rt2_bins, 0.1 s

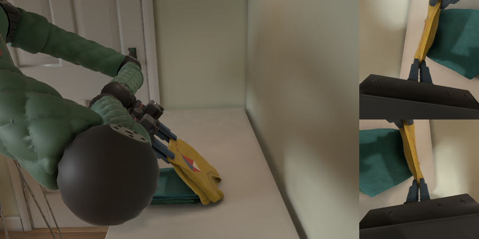R 571 -134 905, 73 -12 -67, 66 -11 74, 6. L 594 -14 906, 73 -12 -67, -66 11 -74, 6. Base. Camera 493 -974 1314, 13 93 -34, 99 -15 -5

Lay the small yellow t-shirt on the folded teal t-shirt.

0 124 129 124 126 123 128 246 124 129 124 128 124 128 244 128 128 128
